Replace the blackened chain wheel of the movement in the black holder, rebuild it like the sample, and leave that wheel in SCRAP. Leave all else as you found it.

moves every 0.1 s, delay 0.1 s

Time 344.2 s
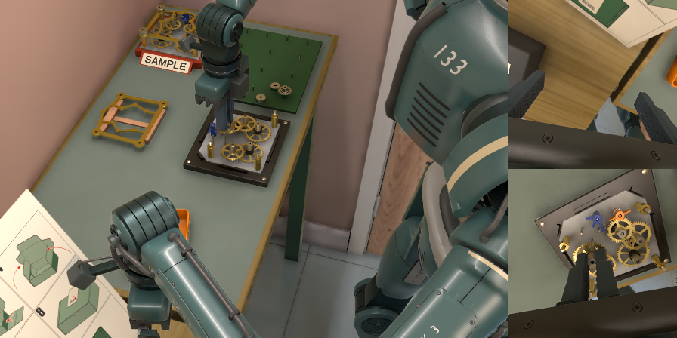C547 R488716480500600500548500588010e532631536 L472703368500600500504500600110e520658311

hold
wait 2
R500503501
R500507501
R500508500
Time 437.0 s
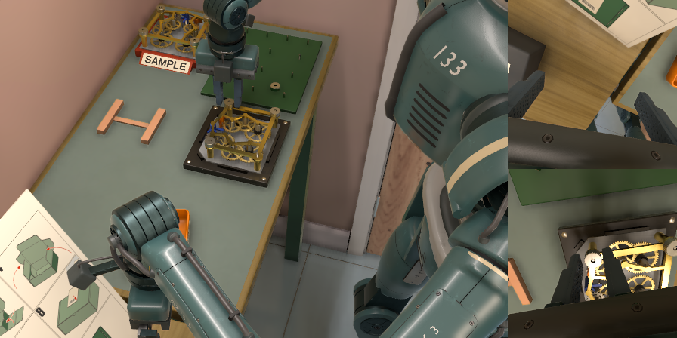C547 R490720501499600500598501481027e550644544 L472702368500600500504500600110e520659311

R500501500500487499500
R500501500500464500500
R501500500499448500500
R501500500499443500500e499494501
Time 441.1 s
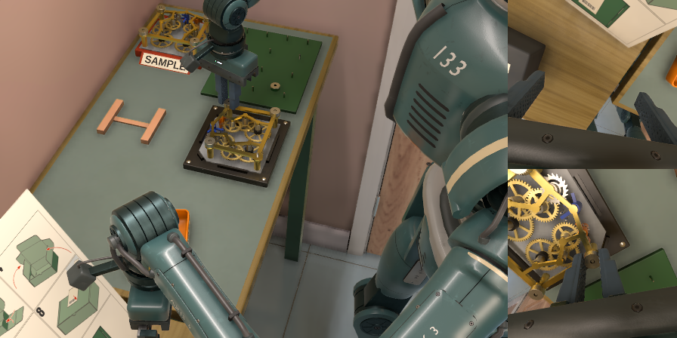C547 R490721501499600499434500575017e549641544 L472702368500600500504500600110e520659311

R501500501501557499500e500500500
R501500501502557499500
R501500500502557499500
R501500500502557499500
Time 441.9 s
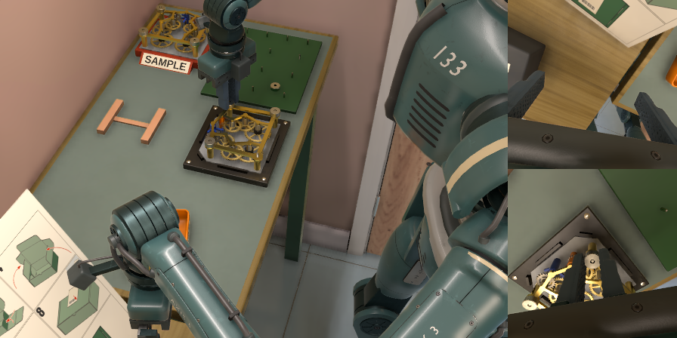C547 R490721502499600500582501558017e549643544 L472702368500600500504500600110e520659311

R501500500501557499500
R500500499501545499500
R500500499501523500500
R500500500500507500500
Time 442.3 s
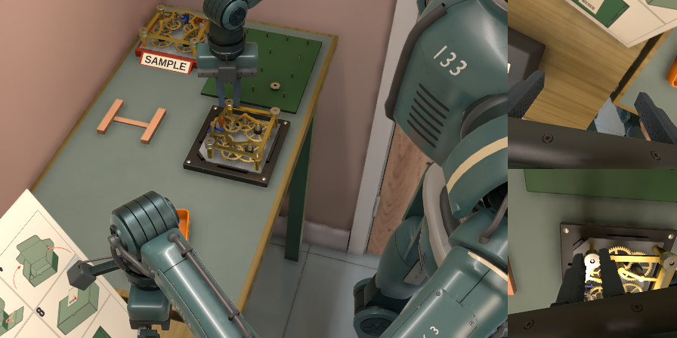C547 R490721501500600500600500495018e549644543 L472702368500600500504500600110e520659311

hold
hold
R500500500500501500510
hold
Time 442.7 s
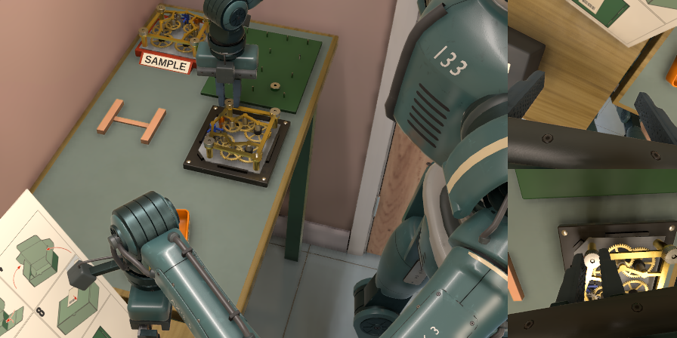C547 R490721501500600500600500490018e549644543 L472702368500600500504500600110e520659311

hold
hold
R500496500
R500489500
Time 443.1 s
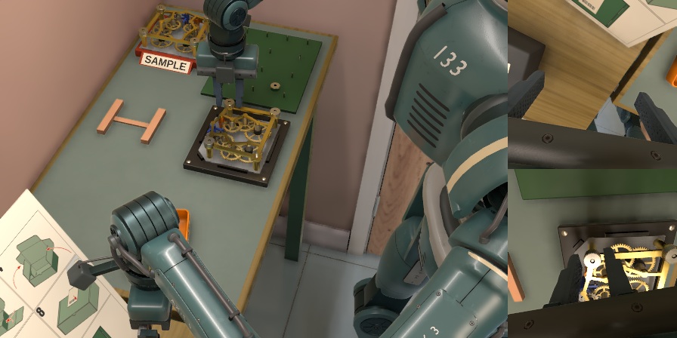C547 R490720501500600500599500489028e550644544 L472702368500600500504500600110e520659311

R503485504500488500500
R510485510499467500500
R518489520499452500500
R526494529499447500500
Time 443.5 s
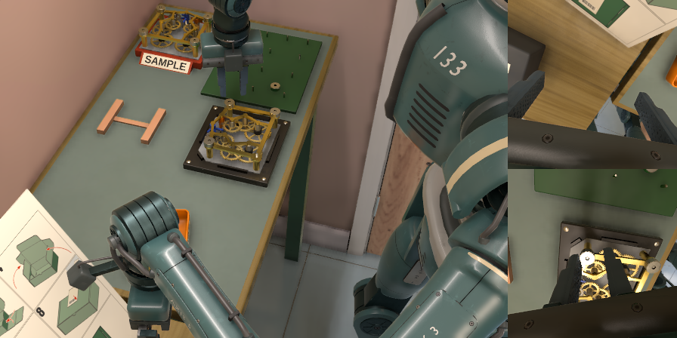C547 R494715506499600501595500530028e556640546 L472702368500600500504500600110e520659311

R531501533498446500500
R532507535498446500500
R530514533499446500500
R527520529499446500500
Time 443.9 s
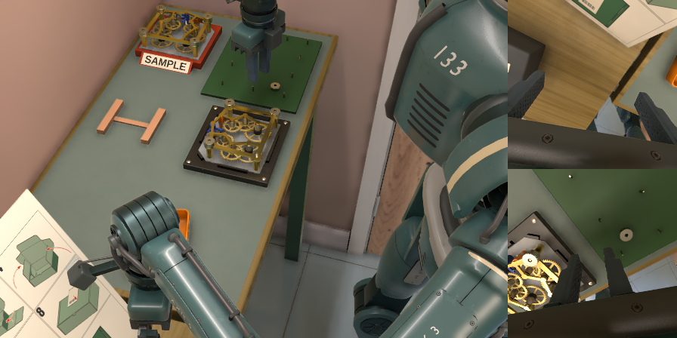C547 R508717521499600500545500589028e572633550 L472702368500600500504500600110e520659311

R520522521499446500500
R512522513499446501500
R504516506499458501500
R501507502500479500500
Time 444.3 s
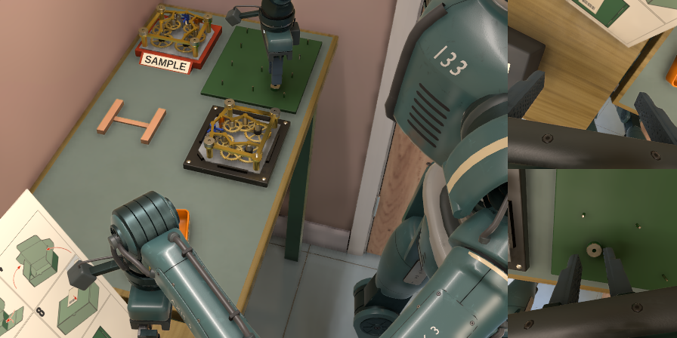C547 R514726527499600499478500598028e575631550 L472702368500600500504500600110e520659311

hold
R500500499
hold
R500503500
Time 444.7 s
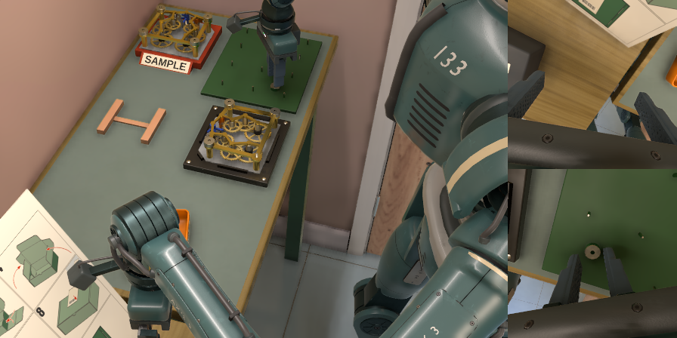C547 R514726527500600500468500595028e575632550 L472702368500600500504500600110e520659311

R501509500
R501512500
R500510500
R499507501
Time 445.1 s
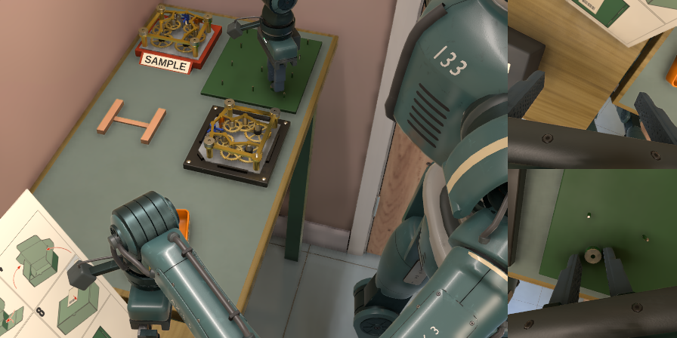C547 R514731527500600500468500595028e573633550 L472702368500600500504500600110e520659311

R500504500
R500502500500500500472
hold
hold
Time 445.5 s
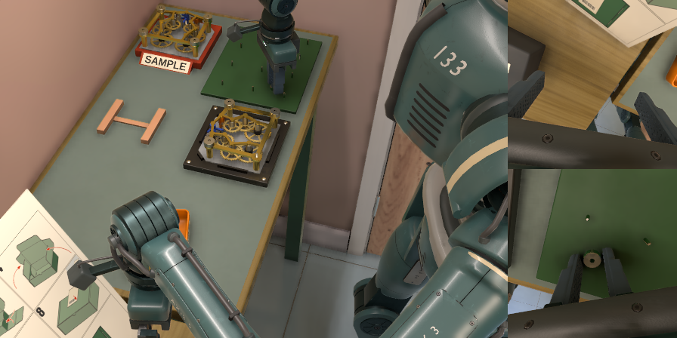C547 R514732527500600500468500595018e573634550 L472702368500600500504500600110e520659311

hold
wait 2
R500497500
R500491500
R500485498500488500500
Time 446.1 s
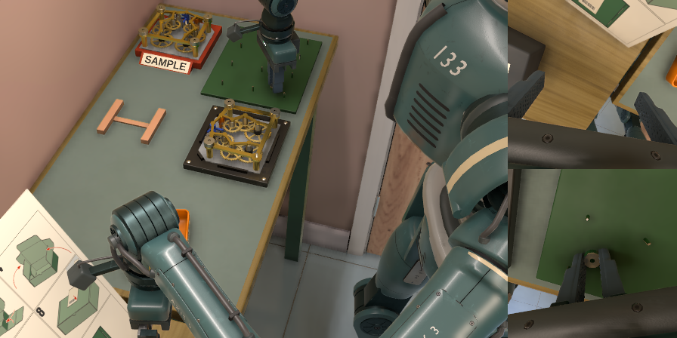C547 R514731527500600500468500595017e573633550 L472702368500600500504500600110e520659311

R499481495499466500500
R498478488499450500500
R497477478499445501500
R496479471499445501500
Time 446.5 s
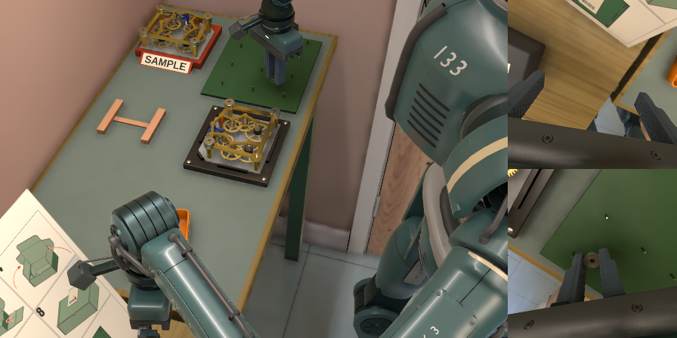C547 R513722523500600500425500566017e575631550 L472702368500600500504500600110e520659311

R495483467499445500500
R495487464499445500500e481506499
R495490463499444500500
R494491463499444500500
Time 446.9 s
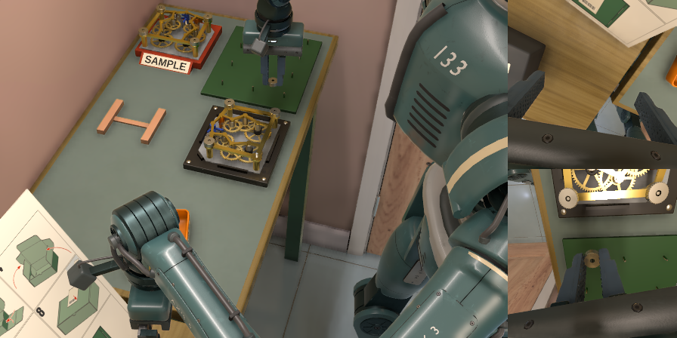C547 R511715508500600500401500489017e567634550 L472702368500600500504500600110e520659311

R495494463499445500500
R494495463498445500500
R494495463498445500500
R494496462499445500500e466509487
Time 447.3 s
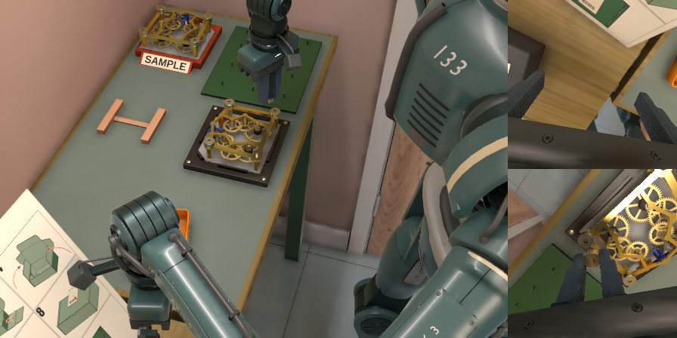C547 R508712492501600500440500420017e555639546 L472702368500600500504500600110e520659311

R494498462499445501500e464507484
R495499463499445500500
R495500465499445500500
R495501470498445500500
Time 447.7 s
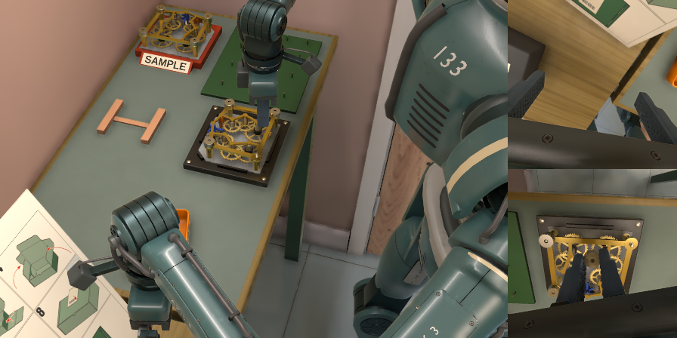C547 R506711475500600501518501402017e540643539 L472703368500600500504500600110e520659311

R496503477498445500500
R498503486499457500500
R499502494499479500500
hold
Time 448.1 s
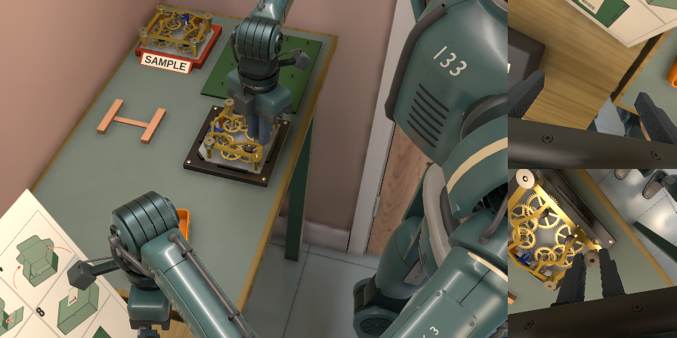C547 R504712467500600500577500436017e534644535 L472702368500600500504500600110e520659311

R501500501500500500500
hold
R500500500
R499505499
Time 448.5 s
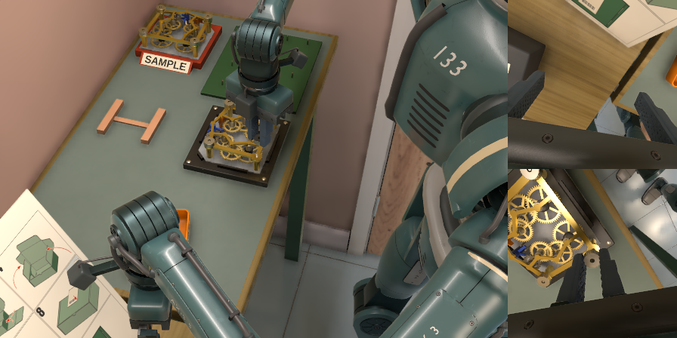C547 R504713467500600500577500437017e534644535 L472702368500600500504500600110e520659311

R498513497
R498517496
R499514498
R500510500
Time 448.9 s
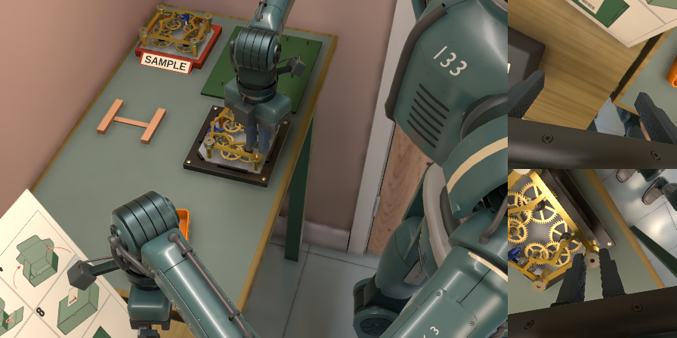C547 R503718465500600500577500437017e533647533 L472702368500600500504500600110e520659311

R500509500
R500507500500513500500e499502498
R501506500501537499500e500503499
R501502500501554500500e503506500
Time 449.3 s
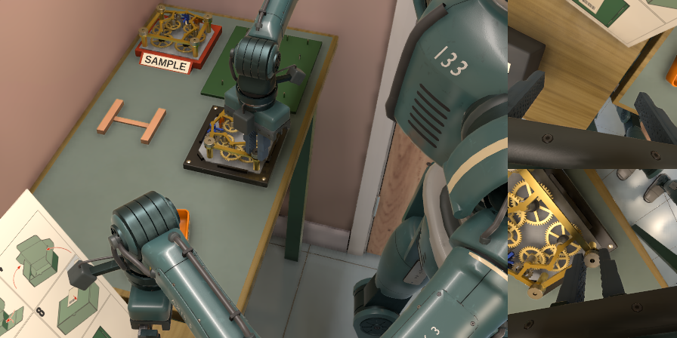C547 R503721465500600500568500426017e533648533 L472702368500600500504500600110e520659311

R501502500501560500500
R500502500502561500500
R500502500502561500500
R500502500502561500500
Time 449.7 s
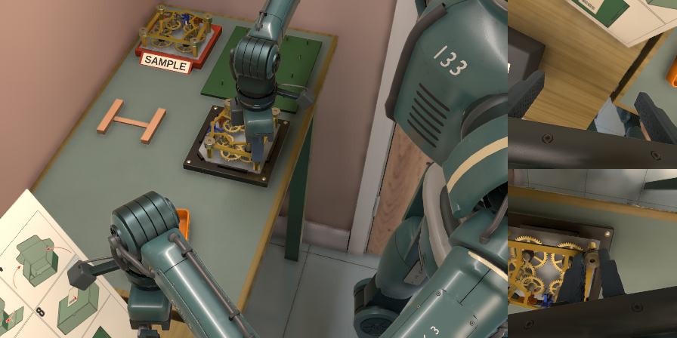C547 R503721465500600500487500401017e535651533 L472702368500600500504500600110e520659311

R500501499501561500500
R500501499501561500500
R500501499502560500500
R500501499502560499500
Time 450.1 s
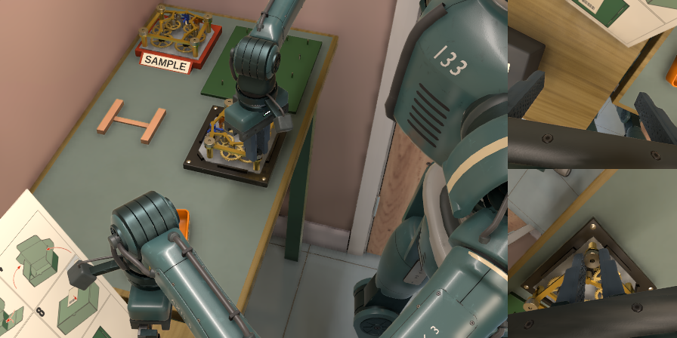C547 R503721466500600499414499448017e537655533 L472702368500600500504500600110e520659311

R499501499501561500500
R499501499501561500500e503507499
R499501499501561500500
R499501499501561500500
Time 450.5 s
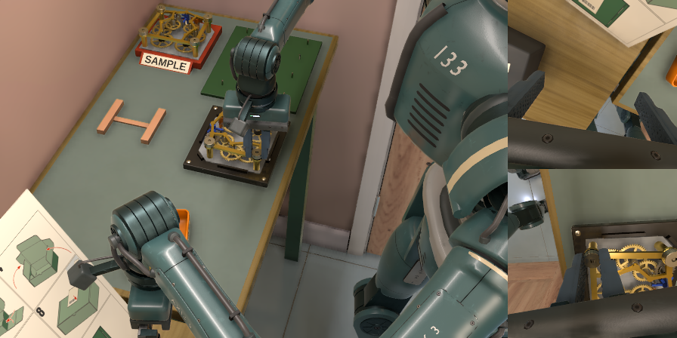C547 R503721466500600500406500534017e539659533 L472702368500600500504500600110e520659311

R499501499501561500500
R499501499501561500500
R499501500501561501500
R498501500501560501500
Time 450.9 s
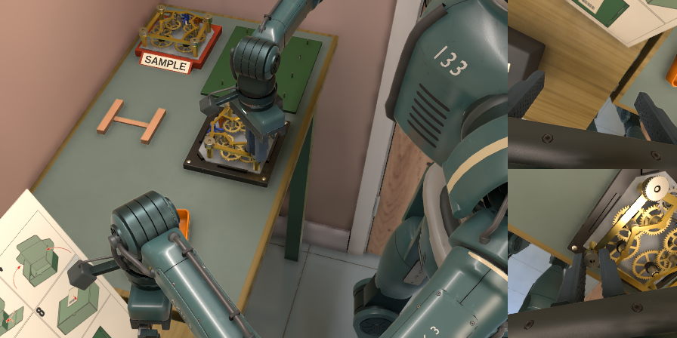C547 R503721466500600499468501595017e541663532 L472702368500600500504500600110e520659311

R498501500502560501500
R498501500502561500500
R499501500501561500500e505510496
R499501500501548501500
